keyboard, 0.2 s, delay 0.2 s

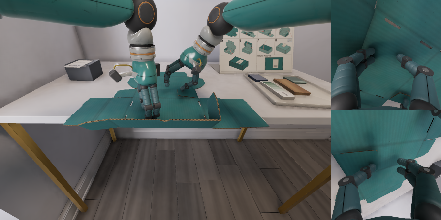R 41 200 465, -45 86 23, -89 -44 -9, 48, tips 0 -32 145, 12 33 146, -12 33 147. L -55 222 328, -1 100 -2, -41 2 91, 49, tips 0 33 145, 12 -33 147, -12 -33 147. Base. Head 0 34. Camera 242, 0 56 83, 100 0 0

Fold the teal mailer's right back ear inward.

R> d13 r14 s10 q3 l2 z3 L> z6 thumb 0 1 0
